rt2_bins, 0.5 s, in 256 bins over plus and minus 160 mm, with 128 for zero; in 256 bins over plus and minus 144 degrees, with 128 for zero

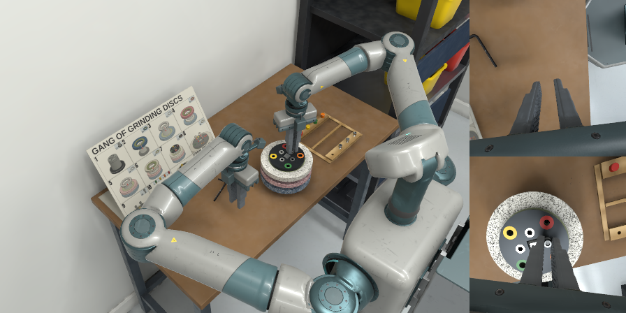R 500 -255 130, 0 0 -100, -47 -88 0, 12. L 493 39 147, 0 0 -100, -100 7 0, 22. Base. Camera -75 694 1275, 45 -51 -73, -77 -64 -2

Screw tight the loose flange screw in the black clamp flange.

0 128 128 128 128 128 74 254 128 128 128 128 128 128 212 128 128 128
